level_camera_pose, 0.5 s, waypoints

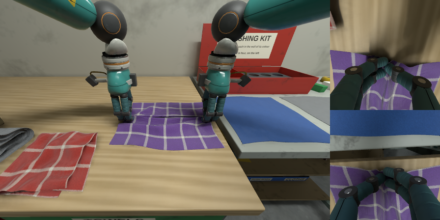R 133 218 300, 0 100 0, 0 0 -100, 0, tips 0 -8 144, 12 5 146, -12 7 146. L -118 218 302, -1 100 1, 0 -1 100, 0, tips 0 8 144, 12 -3 146, -12 -4 146. Base. Head 0 33. Camera 1056, 0 54 84, 100 0 0
R533555325500600500500500400000t500500500i500500500m500500500 L471555326499600501500499600000t500500500i500500500m500500500 B500500500 E500500

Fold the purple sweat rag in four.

R533551325500600500501500400000t500519490i500484492m500485493 L471551326499600501500499600000t500480489i500516492m500516492
